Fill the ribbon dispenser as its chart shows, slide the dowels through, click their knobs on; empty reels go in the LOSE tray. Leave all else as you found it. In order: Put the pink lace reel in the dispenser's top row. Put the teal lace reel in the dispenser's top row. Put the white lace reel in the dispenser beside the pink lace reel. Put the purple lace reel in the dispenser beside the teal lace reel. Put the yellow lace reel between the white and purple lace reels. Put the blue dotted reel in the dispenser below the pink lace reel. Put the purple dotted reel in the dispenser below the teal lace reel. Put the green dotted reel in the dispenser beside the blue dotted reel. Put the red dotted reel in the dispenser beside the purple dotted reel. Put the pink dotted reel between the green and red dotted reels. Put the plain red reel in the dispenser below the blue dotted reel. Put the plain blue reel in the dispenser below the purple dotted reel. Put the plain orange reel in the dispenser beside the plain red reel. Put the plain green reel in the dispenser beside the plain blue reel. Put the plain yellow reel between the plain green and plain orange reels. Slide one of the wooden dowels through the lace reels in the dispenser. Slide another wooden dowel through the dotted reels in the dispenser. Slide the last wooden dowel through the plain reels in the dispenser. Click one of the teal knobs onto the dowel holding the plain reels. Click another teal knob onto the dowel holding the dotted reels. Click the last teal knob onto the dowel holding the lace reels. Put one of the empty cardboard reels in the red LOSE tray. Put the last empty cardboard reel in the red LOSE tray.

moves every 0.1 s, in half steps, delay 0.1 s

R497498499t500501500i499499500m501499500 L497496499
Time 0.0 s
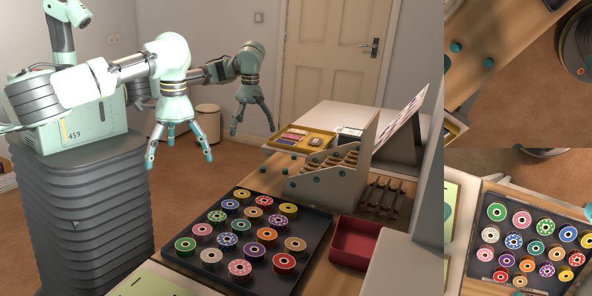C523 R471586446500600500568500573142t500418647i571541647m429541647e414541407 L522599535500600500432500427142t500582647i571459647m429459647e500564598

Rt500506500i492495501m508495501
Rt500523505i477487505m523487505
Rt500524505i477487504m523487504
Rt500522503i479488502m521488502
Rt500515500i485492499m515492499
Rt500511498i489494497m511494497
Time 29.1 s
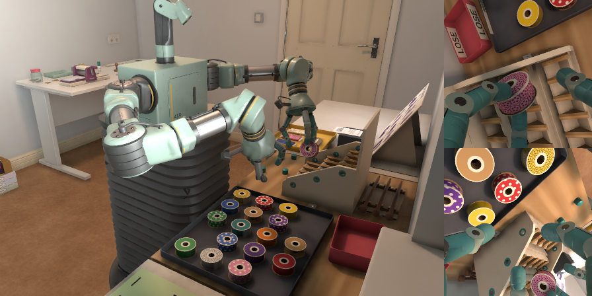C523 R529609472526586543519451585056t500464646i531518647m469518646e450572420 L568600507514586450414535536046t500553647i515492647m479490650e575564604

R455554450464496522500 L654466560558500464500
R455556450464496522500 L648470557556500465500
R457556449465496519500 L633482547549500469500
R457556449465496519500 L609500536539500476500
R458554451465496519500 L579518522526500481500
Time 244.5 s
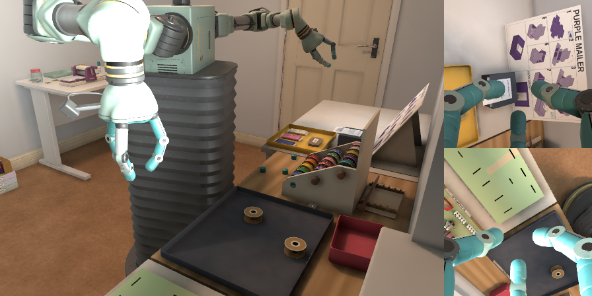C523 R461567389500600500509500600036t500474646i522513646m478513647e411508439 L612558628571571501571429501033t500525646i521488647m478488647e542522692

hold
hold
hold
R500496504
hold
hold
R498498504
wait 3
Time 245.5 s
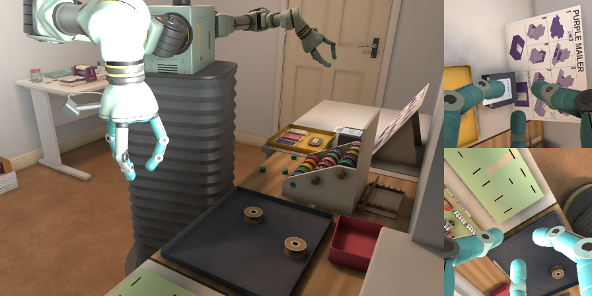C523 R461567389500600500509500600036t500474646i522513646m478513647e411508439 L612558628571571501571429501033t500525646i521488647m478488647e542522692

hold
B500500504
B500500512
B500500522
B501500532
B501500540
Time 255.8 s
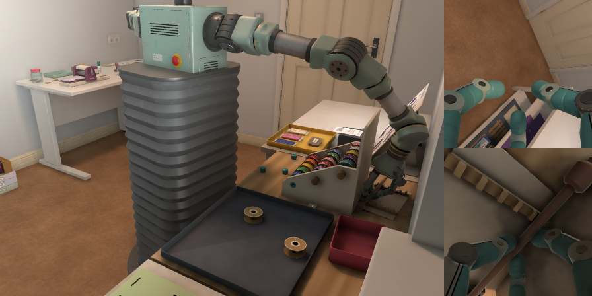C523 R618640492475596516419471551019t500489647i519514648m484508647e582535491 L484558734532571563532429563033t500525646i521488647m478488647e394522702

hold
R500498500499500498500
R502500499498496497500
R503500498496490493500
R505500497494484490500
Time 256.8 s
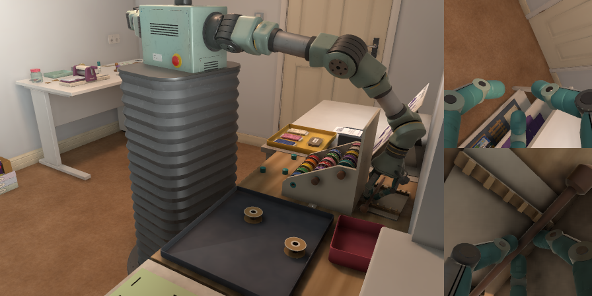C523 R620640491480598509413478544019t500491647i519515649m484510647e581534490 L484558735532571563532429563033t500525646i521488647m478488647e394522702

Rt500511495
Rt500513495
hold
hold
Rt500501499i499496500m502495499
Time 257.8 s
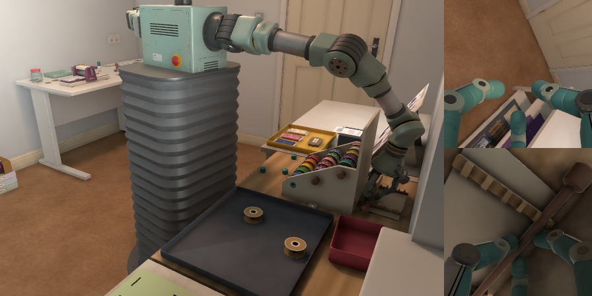C523 R620640491481598508412479543021t500491647i520517649m483512648e581533489 L484558734532571563532429563033t500525646i521488647m478488647e394522702

Rt500486500i507502499m492503499
Rt500485500i505500498
Ri502498498m498500499
Ri500497499m501498500
Rm502498500
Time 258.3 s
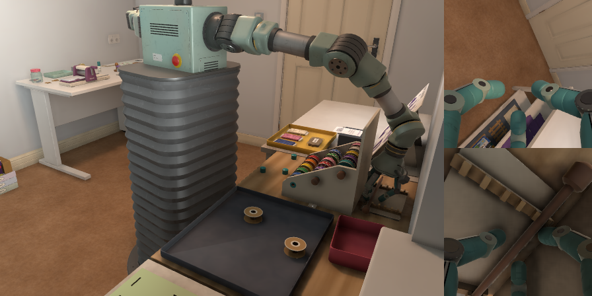C523 R620640491481598508412479543040t500476647i526518647m476515647e581533489 L484558734532571563532429563033t500525646i521488647m478488647e394522702

Ri499498500
Ri499498500
R498498501500504500500i497497500
R498498501502510499500
R496500500502518499500
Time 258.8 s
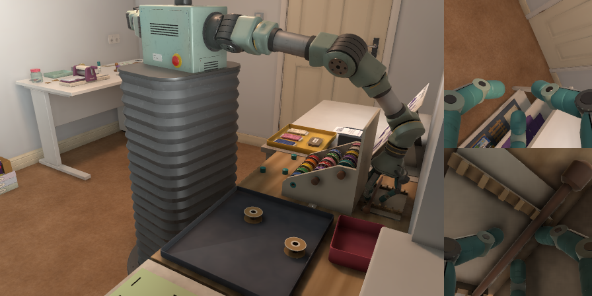C523 R620640491481598508412479544038t500474647i525514647m477513647e581533489 L484558734532571563532429563033t500525646i521488647m478488647e394522702

R496500500502524499500
R494498499502522499500
R496498500
hold
hold
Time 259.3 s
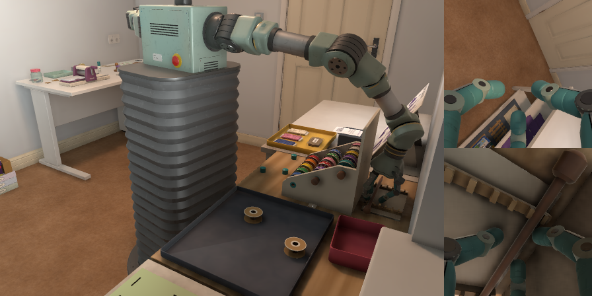C523 R620641492483598512419479554036t500474647i522513647m477513647e580533489 L484558734532571563532429563033t500525646i521488647m478488647e394522702

hold
Rt500506502i494497500m506497500
hold
Rt500506502i494497500m506496500
Rt500510499
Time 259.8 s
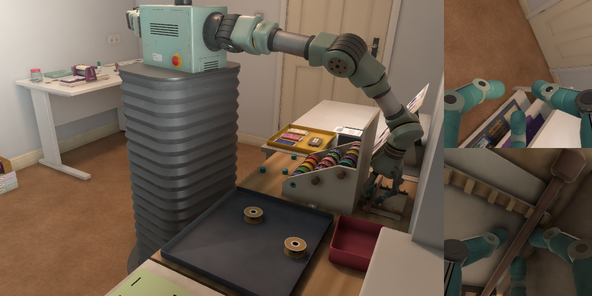C523 R619641492483598512419479555026t500479649i518510647m482511647e580533489 L484558735532571563532429563033t500525646i521488647m478488647e394522702

Rt500511497m504497499
Rt500511496
Rt500513495i499499499
Rt500513495i498497498m503496498
Rt500513495i497495498m503494498
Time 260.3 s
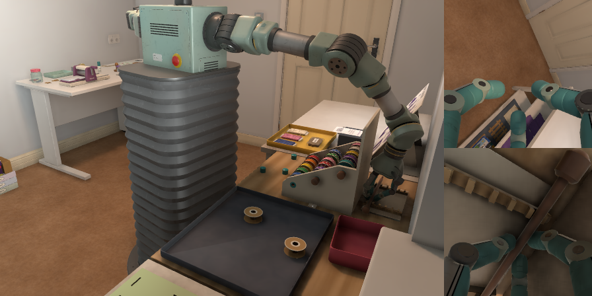C523 R619641492483598512419479555017t500490647i516511647m485512647e580533488 L484558734532571563532429563033t500525646i521488647m478488647e394522702

Rt500514494i497492498m503490497
Rt500515493i496489497m503488496
Rt500516491i495487496m504488495
hold
hold
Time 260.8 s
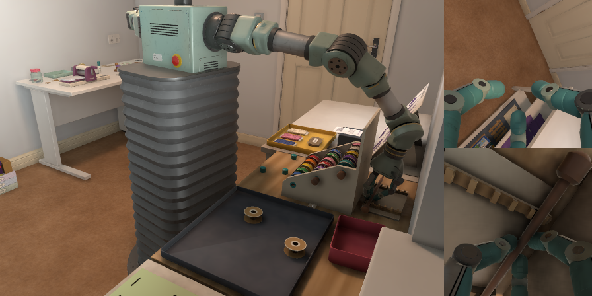C523 R619641492483598512419479555015t500491648i515511647m485511647e580533489 L484558734532571563532429563033t500525646i521488647m478488647e394522702

R497490499
R499480498
R502464496
R506446494
R510420494498500497500
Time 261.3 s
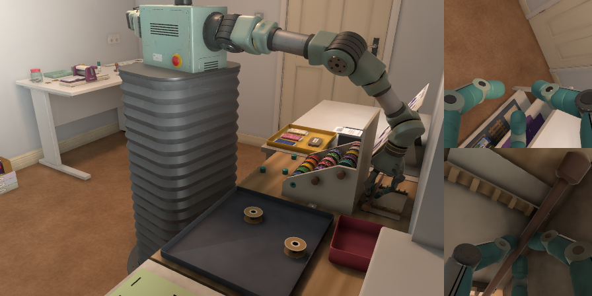C523 R620638491483598512419479555015t500491648i515511647m485511646e579531487 L484558734532571563532429563033t500525646i521488647m478488647e394522702

R513396490496500493500
R515368491493500488500
R517346489491500485500
R515328491488500484500
R513316494488500484500
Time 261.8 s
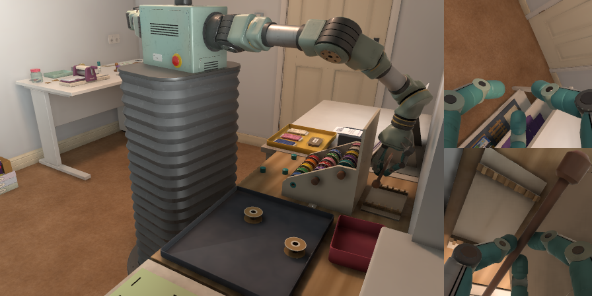C523 R623615490489599508418486555015t500491648i515511647m485511646e571522477 L484558734532571563532429563033t500525646i521488647m478488647e394522702

R511312498489500486500
R508310502492500486500
R504320510493500488500e469458484
R498334523494496490500e479462492
R487370551494492490500e486470497
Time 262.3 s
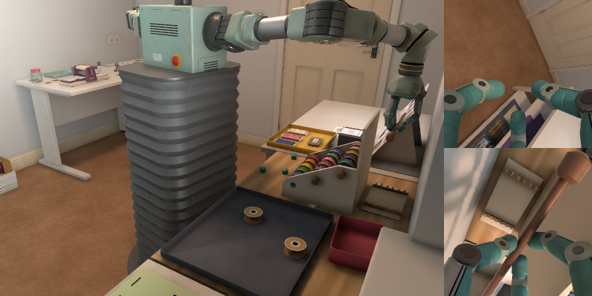C523 R626579490499600501417498556015t500491648i515511647m485511646e560511470 L484558735532571563532429563033t500525646i521488647m478488647e395522702

R474410580496486490500e493478500
R462452610499480491500e502488503
R453480633500476493500e512498509
R448498648500474493500e527506516
R445506654500472493500e538514523
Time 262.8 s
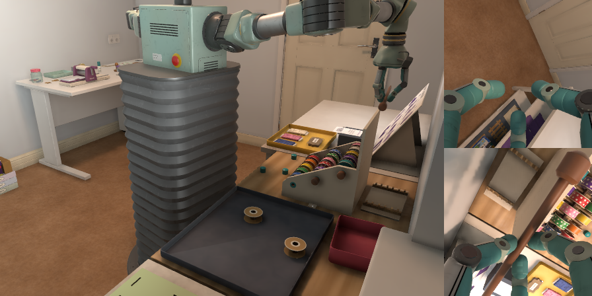C523 R620565508506600499412505546015t500491648i515511647m485511646e558507469 L484558735532571563532429563033t500525646i521488647m478488647e395522702

R445506654502472492500e552524534
R444506652502472492500
R446506644500472493500
R450506632500476493500
R461504604501480494500
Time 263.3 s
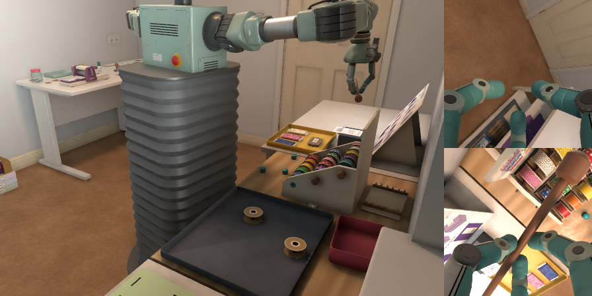C523 R610567539511599500405511529015t500491648i515511647m485511646e568511476 L484558735532571563532429563033t500525646i521488647m478488647e395522702

R471502574502486496500
R483500541
hold
R496498505
hold
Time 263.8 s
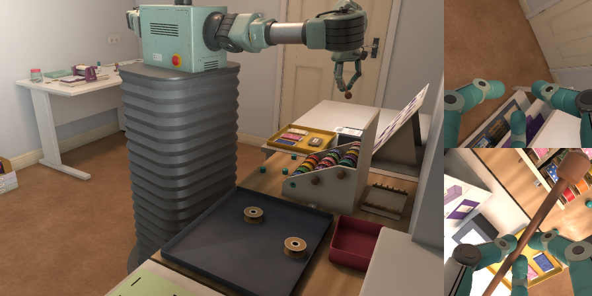C523 R606567551513599502403513521015t500491648i515511647m485511646e576517483 L484558735532571563532429563033t500525646i521488647m478488647e394522702

hold
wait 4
R498498497
hold
hold
hold
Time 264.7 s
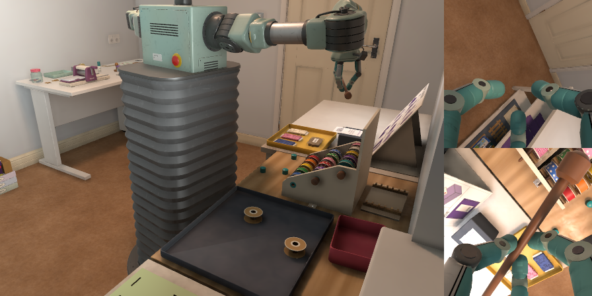C523 R606567551513599502403512521015t500491648i515511647m485511646e576517483 L484558735532571563532429563033t500525646i521488647m478488647e394522702

B500500498
B500500492
B500500484
B501501475
B501501466
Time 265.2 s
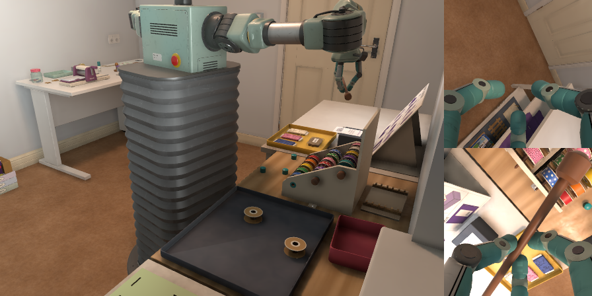C523 R605567546513599501404512524015t500491648i515511647m485511646e574517480 L489558734534571562534429562033t500525646i521488647m478488647e397522704

B501501457
B501501450
B501501444
B501501437
B501501432
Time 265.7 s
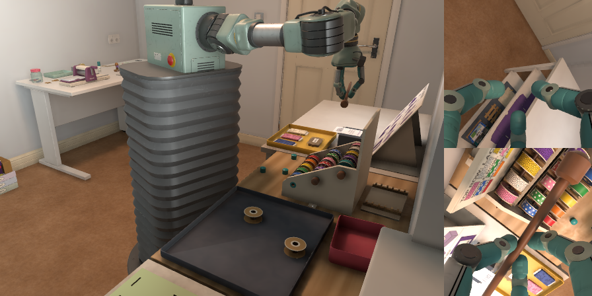C523 R598567522513599499410512541015t500491648i515511647m485511646e557517464 L517558727545571555545429555033t500525646i521488647m478488647e420522713

B501501427
B501502423
B502502420
B502502419
R498498501 B501501418
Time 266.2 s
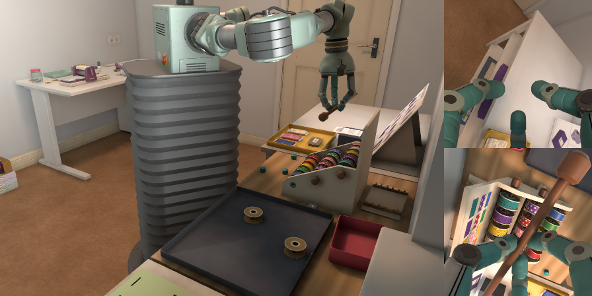C523 R578567486513599496425512565015t500491648i515511647m485511646e523517443 L558558706559571540558429540033t500525646i521488647m478488647e460522720

B501501418
B502502418
B502502420
B501501424
B501501428
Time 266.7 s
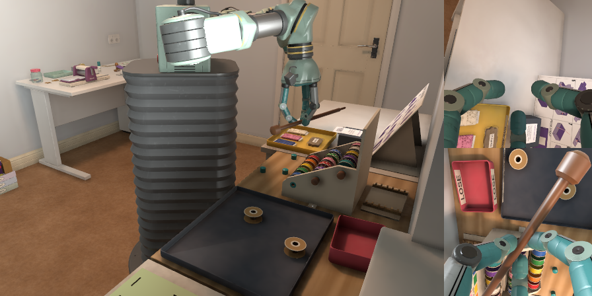C523 R546568456511599492448512585015t500491648i515511647m485511646e480517431 L594558672568571520568429520033t500525646i521488647m478488647e505522715

B501502432
B501502437
B501501444
B501501451
B501501459
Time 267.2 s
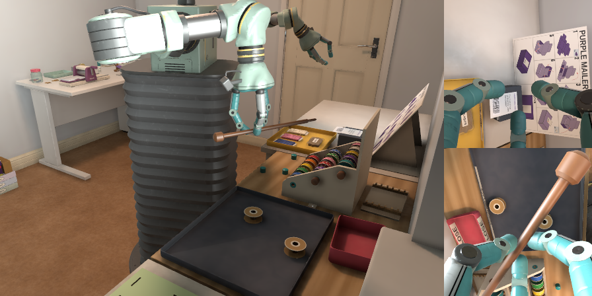C523 R516568441508599490470512594015t500491648i515511647m485511646e445517432 L613558639571571504571429504033t500525646i521488647m478488647e538522701

B501501467
B501500475
B500500484
B500500492
hold
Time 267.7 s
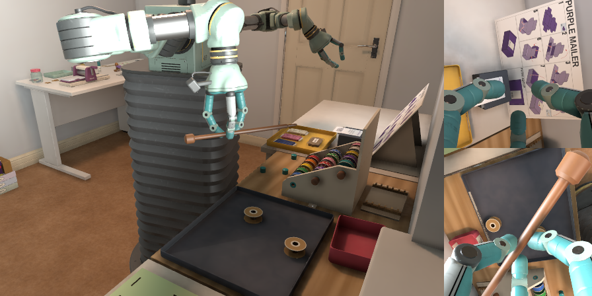C523 R503568436507599489479512597015t500491648i515511647m485511646e429517435 L619558623571571497571429497033t500525646i521488647m478488647e553522691

hold
hold
hold
hold
R503512505499494498500
R511532510496488498500
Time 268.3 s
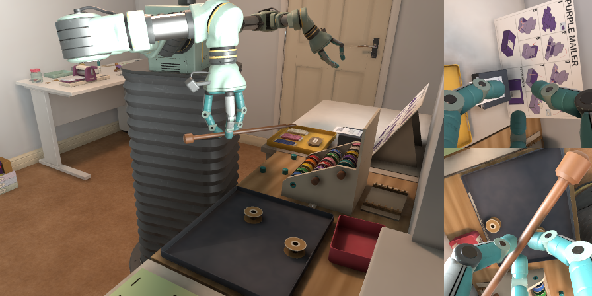C523 R502568436507599489479512597015t500491648i515511647m485511646e428517435 L619558623571571497571429496033t500525646i521488647m478488647e553522691

R526570519493476497500
R537602526491464496500
R549632533487454494500
R556650538484446493500
R561660542483444492500
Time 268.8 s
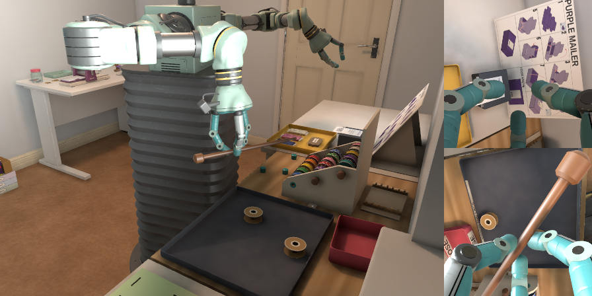C523 R508582439511598486463517591015t500491648i515511647m485511646e432522434 L619558623571571497571429497033t500525646i521488647m478488647e553522691

R562666544483442492500
R562668544483440492500
R561664545484442493500
R559650546486446492500
R556626548489454493500
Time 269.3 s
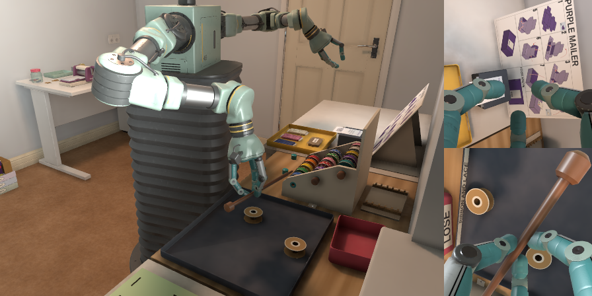C523 R521615447522596482432528568015t500491648i515511647m485511646e445540433 L619558623571571497571429496033t500525646i521488647m478488647e553522691

R549590549491468494500
R540554550493480497500
R529526543
R520510532
hold
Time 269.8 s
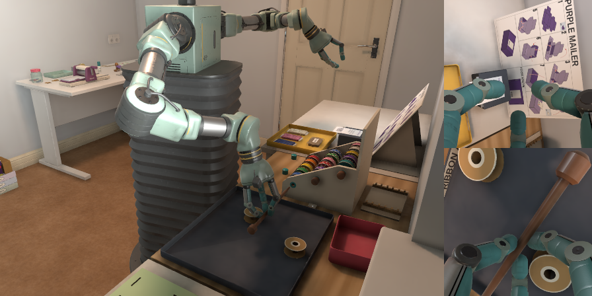C523 R531633456529594482420534550015t500491648i515511647m485511646e454556437 L619558623571571497571429496033t500525646i521488647m478488647e553522691

hold
hold
hold
R499496503502500499500
R500496504
R505496509503500498500
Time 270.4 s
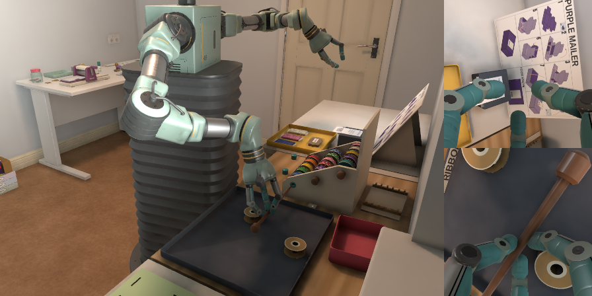C523 R532634459529594482420534549015t500491648i515511647m485511646e456558438 L619558623571571497571429497033t500525646i521488647m478488647e553522691

R507496512503502498500
R511496517503502498500
R512496523
R514498527
R517498532
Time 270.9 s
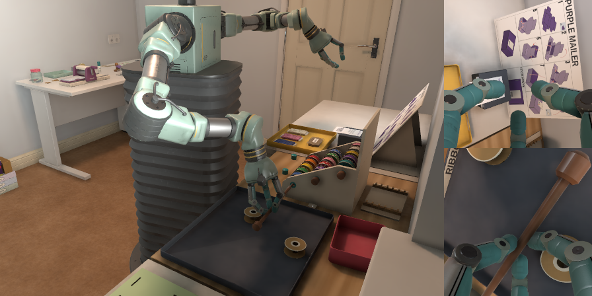C523 R534633461530594484421534551015t500491648i515511647m485511646e457559438 L619558623571571497571429497033t500525646i521488647m478488647e553522691

R520498537
R527496547
R529496550
R530496552
R527496547m497504503
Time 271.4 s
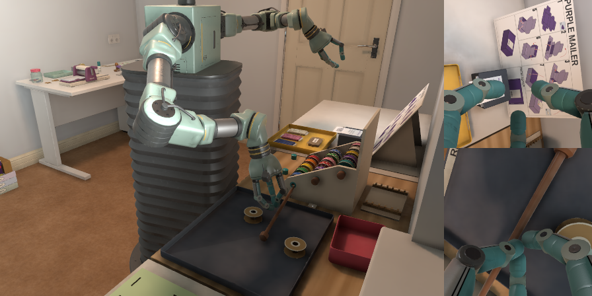C523 R538633468530594484421534551003t500501642i513503645m488504644e463564440 L619558623571571497570429496033t500525646i521488647m478488647e553522691

R525496544
R517498532
hold
Rm500501500
hold
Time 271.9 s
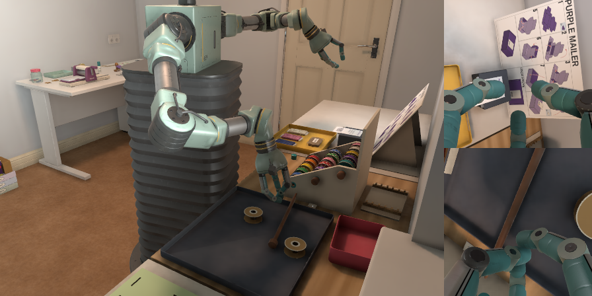C523 R543633475530594484421534551008t500507639i512500644m485508647e469568444 L619558623571571497571429497033t500525646i521488647m478488647e553522691

hold
hold
hold
R497496495501500502500t500482507i501507503m502499500
R495496489502498503500t500470509i508511503m495503500
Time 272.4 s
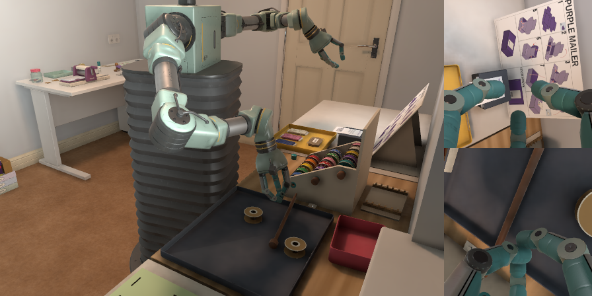C523 R543633476530594484421534551008t500507638i512500644m485509647e469568444 L619558623571571497571429497033t500525646i521488647m478488647e553522691

R495494477505496509500t500470508i510512502m492505500
R496494467507494512500t500483502i508508500
R495492458511492517500
R495492454513490518500i502502500m498501500
R493490450514490519500
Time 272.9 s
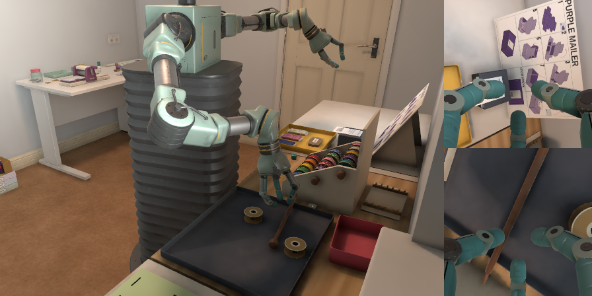C523 R542633470523597489417526549035t500475647i522512646m478513647e469565442 L619558623571571497571429497033t500525646i521488647m478488647e553522691

R493490450514490519500t500499500
R493490450514490519500
R496490451513490518500
R495490454513490518500
R494492457511490517500
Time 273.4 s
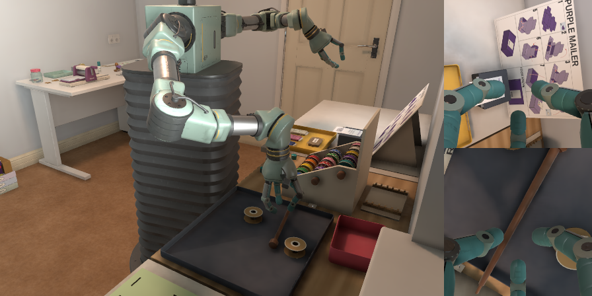C523 R541632461511599499411510545036t500474647i522513646m477513647e469559439 L619558623571571497571429497033t500525646i521488647m478488647e553522691

R495492465508492514500
R497494476506494510500
R497496488
hold
hold
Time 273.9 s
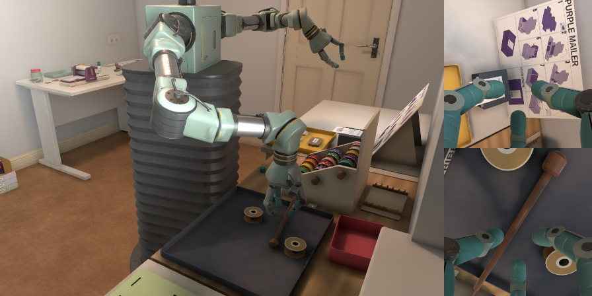C523 R540631455502600505409500541036t500474647i522513646m477513647e471557439 L619558623571571497571429496033t500525646i521488647m478488647e553522691

hold
R498502501
R500506500
R500516500
R500524500
R500530500
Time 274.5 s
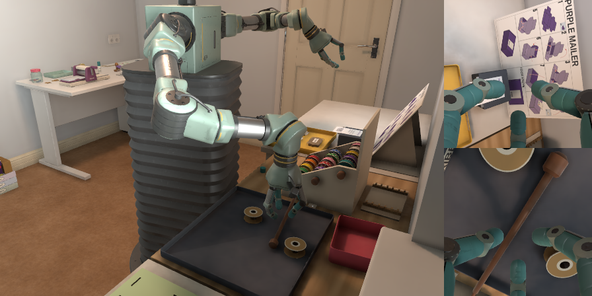C523 R541633455502600505409500541036t500474647i522513646m477513647e471558439 L619558623571571497571429497033t500525646i521488647m478488647e553522691

R500534500
R503534501
R503530501
R503522501
R502514499
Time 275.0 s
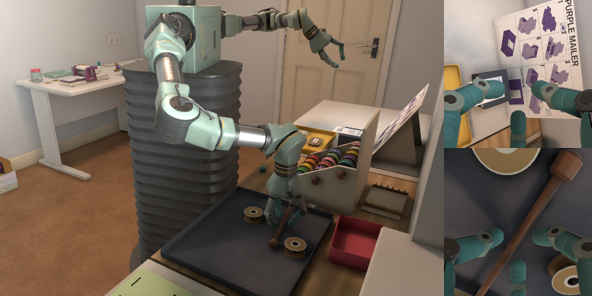C523 R541639455502600505409500541036t500474647i522513646m477513647e472562441 L619558623571571497571429497033t500525646i521488647m478488647e553522691

hold
R498502501
hold
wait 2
Rt500506502i495497501m505497501
hold
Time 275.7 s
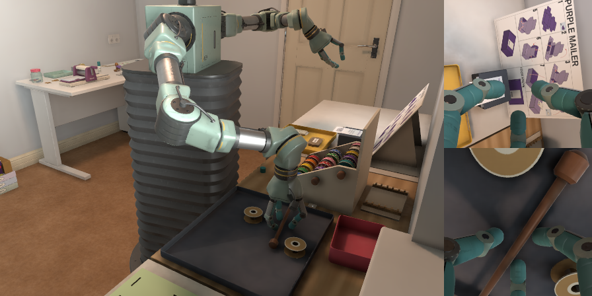C523 R541641455502600505409500541036t500474647i522513646m477513647e473563441 L619558623571571497571429497033t500525646i521488647m478488647e553522691

Rt500506501i494497500m506497500
Rt500509499i495498499m505497499
Rt500510498
Rt500510498
Rt500510498i499499500
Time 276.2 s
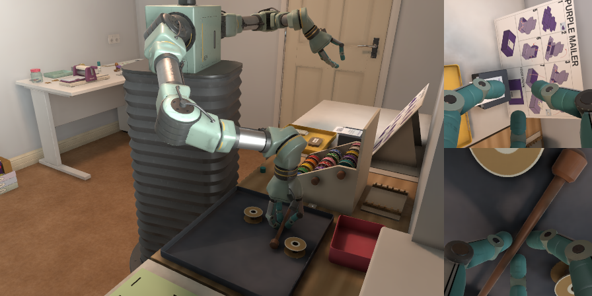C523 R541641455502600505409500541018t500485648i516510647m484509647e473563441 L619558623571571497571429497033t500525646i521488647m478488647e553522691

Rt500510497i499497499m502498499
Rt500512496i499495499m502496499
Rt500514494i498493498m502493498
Rt500515493i498490498m502490498
Rt500517490i497488497m503488496
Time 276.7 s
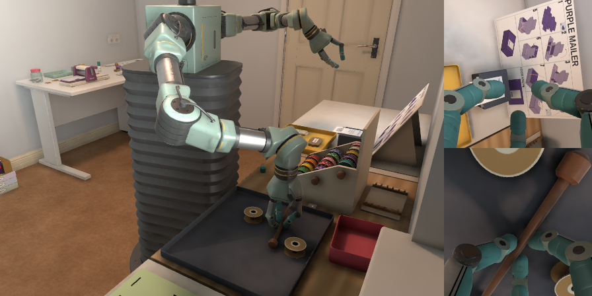C523 R542641455502600505409500541016t500490648i515511647m485512647e473563441 L619558623571571497571429497033t500525646i521488647m478488647e553522691

hold
hold
R497494499
R497488499
R493480500497502495500
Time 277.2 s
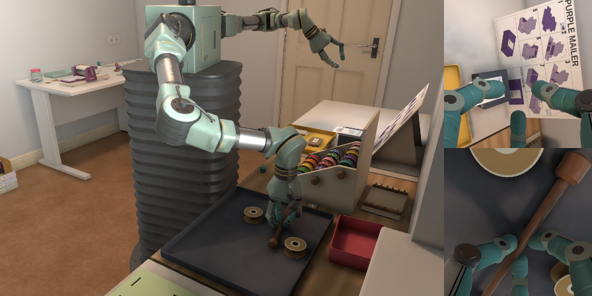C523 R541641455502600505409500541015t500491647i515511647m485511647e473563441 L619558623571571497571429497033t500525646i521488647m478488647e553522691

R486476504495504491500
R476476508491508485500
R471478511485510479500
R467478516480512475500
R465480519479514473500
